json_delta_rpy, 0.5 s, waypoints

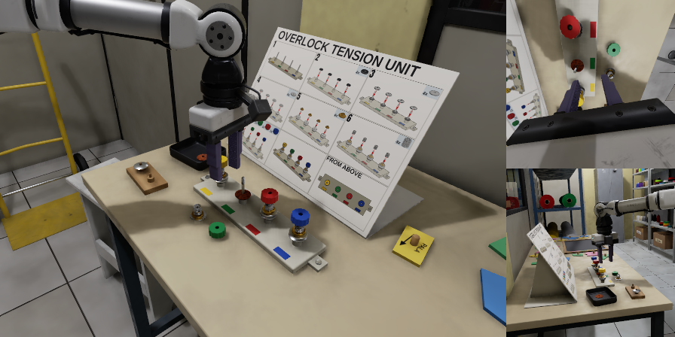R 763 82 96, 0 -1 -100, -96 -27 0, 40. Camera 478 -341 417, 54 65 -54, 78 -62 3

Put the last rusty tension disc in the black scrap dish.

{"arm": {"position": {"x": 31.7, "y": -10.1, "z": -47.8}, "rotation": {"roll": -0.1, "pitch": 0.1, "yaw": 3.2}}}
